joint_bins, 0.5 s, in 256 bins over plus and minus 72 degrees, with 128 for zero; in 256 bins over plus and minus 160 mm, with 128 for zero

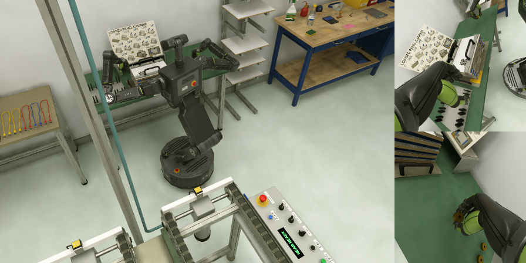R joints 140 120 -123 129 78 -76 1, 323 -418 966, 1 -1 -100, 97 23 0, 22, tips 15 28 124, 21 66 126, 4 64 125, -13 59 122, -28 61 109. L joints 72 69 -25 114 116 -100 -12, 340 274 1165, 1 0 -100, -43 90 0, 50, tips 15 -15 124, 21 -79 125, 4 -79 125, -13 -80 121, -28 -81 110. Torso joints 407. Base. Camera -1396 1066 2442, 52 -45 -73, -66 -75 -1

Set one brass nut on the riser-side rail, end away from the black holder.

120 80 123 136 123 147 182 20 128 128 128 128 128 128 128 128 128 128 128 128 128 128 128 128 128 128 128 128 128 128 132 128 128 128 128 128 128 128 128 128 128 128 128 128 128 128 128 128 128 128
